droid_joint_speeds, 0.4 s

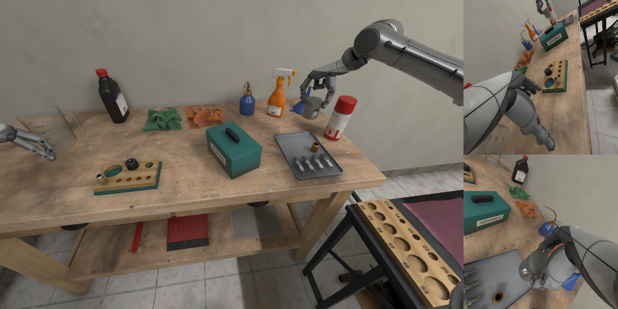R joints 68 76 -49 93 98 -66 -6, 704 -382 341, 0 0 -100, 79 62 0, 48, tips 13 17 134, 26 82 135, 7 81 135, -11 46 61. L joints 24 93 -10 106 117 -69 -34, 539 473 303, 0 0 -100, -58 82 0, 104, tips 9 10 133, 25 -112 135, 6 -113 135, -11 -113 131. Torso joints 660. Base. Head -8 42. Camera 138 -12 644, 73 -10 -67, -14 -99 0

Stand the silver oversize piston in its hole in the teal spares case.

[0.17, -0.15, -0.04, 0.35, -0.23, -0.06, 0.57, 0.67, 0.000, 0.000, -0.002, 0.000, 0.000, 0.000, 0.000, 0.000, 0.000, 0.000, 0.000, 0.000, 0.00, 0.00, 0.00, 0.00, 0.00, 0.00, 0.00, 0.00, 0.000, 0.000, 0.000, 0.000, 0.000, 0.000, 0.000, 0.000, 0.000, 0.000, 0.000, 0.000, 0.001, 0.000, 0.000, 0.000, 0.00, 0.00]
